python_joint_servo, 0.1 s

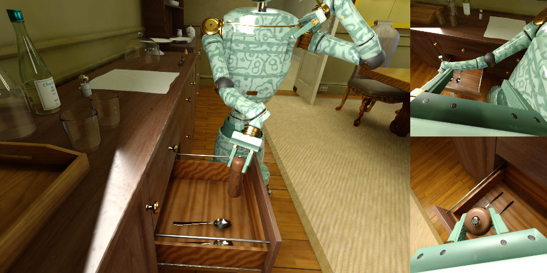R joints 49 -13 -20 52 127 84 35, 670 -113 361, 52 -31 -79, -52 -86 0, 47. L joints 80 44 -26 141 -104 99 -25, 331 83 777, 15 -77 -62, -99 -7 -15, 110. Torso joints 261. Camera 1293 -225 833, -87 -1 -49, -4 100 4
right.servo_j([0.855, -0.223, -0.355, 0.914, 2.214, 1.473, 0.616])
right.gripper.move(0.047)
left.servo_j([1.390, 0.774, -0.452, 2.466, -1.823, 1.723, -0.441])
left.gripper.move(0.110)
torso.move(0.261)

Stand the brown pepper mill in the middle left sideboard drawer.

right.servo_j([0.710, -0.158, -0.359, 1.046, 2.198, 1.456, 0.652])
right.gripper.move(0.037)
left.servo_j([1.389, 0.774, -0.452, 2.468, -1.824, 1.722, -0.441])
